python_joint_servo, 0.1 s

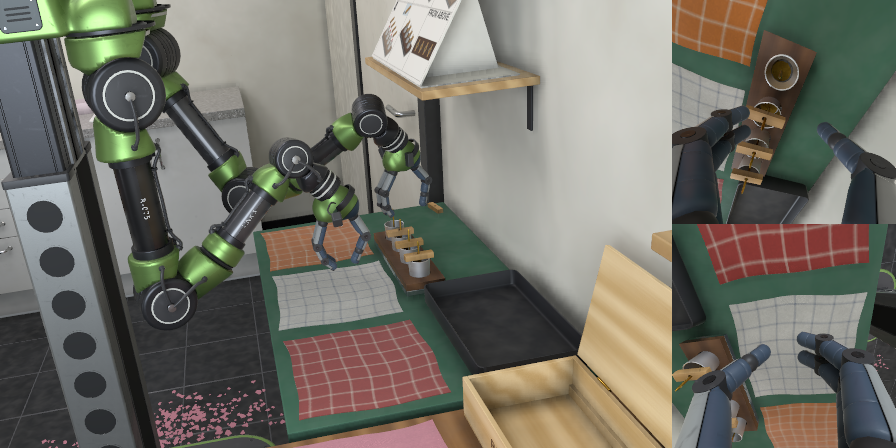R joints -16 -6 139 -12 -92 -167, 424 -147 117, 3 0 -100, -100 4 -3, 29, tips 0 -24 146, 12 22 147, -12 22 147. L joints -20 24 102 -21 -90 -152, 611 72 126, 1 -1 -100, 96 26 1, 74, tips 0 46 145, 12 -45 147, -12 -45 147. Torso joints 568. Base. Camera 260 -1405 695, 12 92 -37, 98 -16 -10
right.servo_j([-0.279, -0.107, 2.425, -0.205, -1.607, -2.910])
right.gripper.move(0.029)
right.move_thumb(0.000, -0.024, 0.146)
right.move_index(0.012, 0.022, 0.147)
right.move_middle(-0.012, 0.022, 0.147)
left.servo_j([-0.345, 0.415, 1.774, -0.372, -1.571, -2.645])
left.gripper.move(0.074)
left.move_thumb(0.000, 0.046, 0.145)
left.move_index(0.012, -0.045, 0.147)
left.move_middle(-0.012, -0.045, 0.147)
torso.move(0.568)
base.move(0.000, 0.000, 0.000)

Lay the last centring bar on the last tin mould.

right.move_index(0.012, 0.022, 0.146)
left.servo_j([-0.293, 0.451, 1.715, -0.453, -1.587, -2.511])
